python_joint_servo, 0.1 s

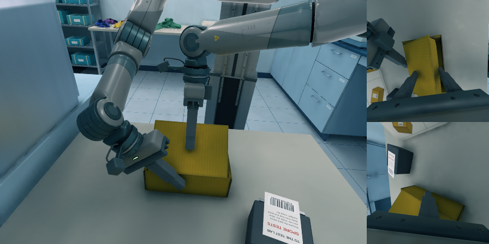R joints 38 11 -36 52 70 -84 3, 610 -55 59, -23 60 -76, 11 -76 -64, 0. L joints 68 6 -107 96 56 -78 23, 500 -60 129, 16 4 -99, -96 -23 -16, 70. Torso joints 945. Base. Camera 954 46 488, -80 -23 -55, -30 95 4
right.servo_j([0.655, 0.201, -0.625, 0.914, 1.218, -1.458, 0.046])
right.gripper.move(0.000)
left.servo_j([1.184, 0.103, -1.869, 1.678, 0.973, -1.360, 0.394])
left.gripper.move(0.070)
torso.move(0.945)
base.move(0.000, 0.000, 0.000)

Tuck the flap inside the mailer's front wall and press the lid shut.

right.servo_j([0.656, 0.200, -0.625, 0.912, 1.218, -1.459, 0.045])
left.servo_j([1.169, 0.101, -1.876, 1.663, 0.958, -1.348, 0.392])
